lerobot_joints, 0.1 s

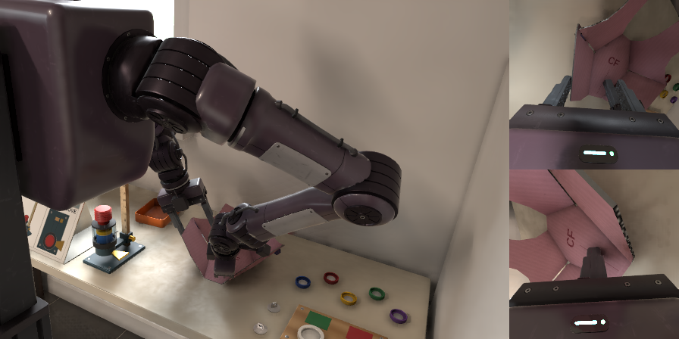R joints 50 53 -109 110 -1 -40 -12, 394 -119 15, 49 26 -83, -73 -40 -55, 0. L joints 67 29 -100 109 -51 -34 5, 393 -24 101, 25 -31 -92, 44 -81 39, 73. Torso joints 755. Base. Camera -348 -552 641, 83 42 -38, 48 -87 9
{"right_j1.pos": 49.8, "right_j2.pos": 52.9, "right_j3.pos": -109.1, "right_j4.pos": 110.1, "right_j5.pos": -1.1, "right_j6.pos": -40.0, "right_j7.pos": -11.7, "right_grip.pos": 0, "left_j1.pos": 67.3, "left_j2.pos": 28.6, "left_j3.pos": -100.4, "left_j4.pos": 108.7, "left_j5.pos": -50.5, "left_j6.pos": -34.4, "left_j7.pos": 5.2, "left_grip.pos": 66, "t1.pos": 754.5, "forward.pos": 0.0, "left.pos": 0.0, "turn_left.pos": 0.0}

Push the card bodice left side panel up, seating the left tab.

{"right_j1.pos": 49.4, "right_j2.pos": 52.0, "right_j3.pos": -109.2, "right_j4.pos": 108.6, "right_j5.pos": -1.5, "right_j6.pos": -39.2, "right_j7.pos": -11.4, "right_grip.pos": 0, "left_j1.pos": 67.4, "left_j2.pos": 28.6, "left_j3.pos": -99.9, "left_j4.pos": 108.8, "left_j5.pos": -50.0, "left_j6.pos": -34.1, "left_j7.pos": 5.1, "left_grip.pos": 66, "t1.pos": 753.8, "forward.pos": -0.1, "left.pos": 0.2, "turn_left.pos": 0.0}
